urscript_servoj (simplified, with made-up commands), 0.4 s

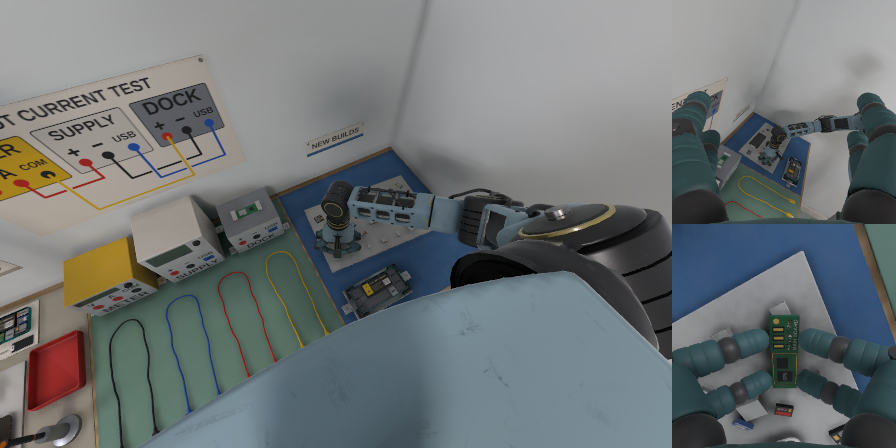R joints 25 37 -57 89 50 -78 -19, 389 -188 9, -11 6 -99, 51 86 0, 19, tips 19 -17 109, 19 18 109, -19 17 109, -19 -17 109. L joints 42 52 18 93 -51 94 -99, 427 313 651, 25 -96 -7, -88 -26 40, 112, tips 19 66 131, 19 -66 131, -19 -66 131, -19 66 131. Torso joints 899. Base. Head -28 60. Camera 112 -31 720, 44 -24 -87, -48 -88 0
right: servoj([0.4412, 0.6499, -0.9896, 1.5471, 0.8660, -1.3695, -0.3249])
right: rq_move(212)
right: set_thumb([0.019, -0.017, 0.109])
right: set_index([0.019, 0.018, 0.109])
right: set_middle([-0.019, 0.017, 0.109])
right: set_ring([-0.019, -0.017, 0.109])
left: servoj([0.7323, 0.9060, 0.3195, 1.6309, -0.8899, 1.6398, -1.7276])
left: rq_move(0)
left: set_thumb([0.019, 0.066, 0.131])
left: set_index([0.019, -0.066, 0.131])
left: set_middle([-0.019, -0.066, 0.131])
left: set_ring([-0.019, 0.066, 0.131])
set_torso([0.899])
set_base([0.000, 0.000, 0.0000])
set_head([-0.4966, 1.0489])

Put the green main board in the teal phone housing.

right: servoj([0.4385, 0.6430, -0.9928, 1.5317, 0.8599, -1.3578, -0.3291])
right: rq_move(225)
right: set_thumb([0.019, -0.012, 0.109])
right: set_index([0.019, 0.013, 0.109])
right: set_middle([-0.019, 0.012, 0.109])
right: set_ring([-0.019, -0.012, 0.109])
